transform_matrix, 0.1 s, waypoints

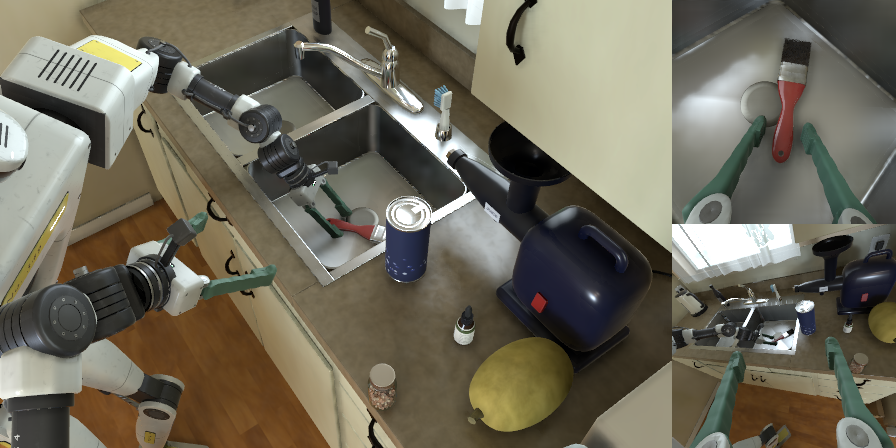R 448 47 1290, 34 78 -52, 88 -46 -13, 124. L 489 531 766, 56 -6 -83, -12 -99 0, 56. Camera 749 -482 2066, -16 60 -78, 98 20 -5
right matrix: 0.345 0.877 0.336 0.448 0.416 -0.464 0.782 0.047 0.841 -0.130 -0.525 1.290; gripper: 0.124
left matrix: 0.820 -0.116 0.560 0.489 -0.099 -0.993 -0.061 0.531 0.563 -0.005 -0.826 0.766; gripper: 0.056

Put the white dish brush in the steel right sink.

left matrix: 0.821 -0.126 0.557 0.489 -0.104 -0.992 -0.073 0.530 0.562 0.002 -0.827 0.766; gripper: 0.058
